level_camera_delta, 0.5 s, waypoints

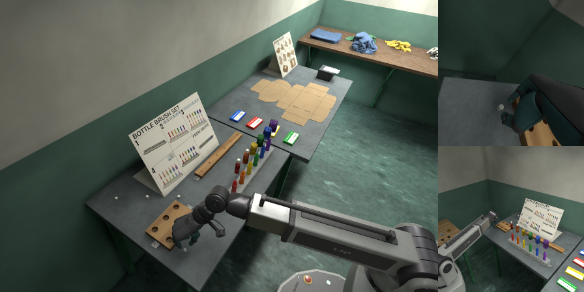R -68 835 418, 0 100 0, -95 0 -31, 8, tips 15 28 122, 15 67 123, 6 36 87, -8 32 78, -18 32 70. Base. Camera 874, 4 66 75, 100 -6 0

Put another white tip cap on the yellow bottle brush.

R502523493500500500501t500500500i500500500m500499500r500500500l500500500 B500500500
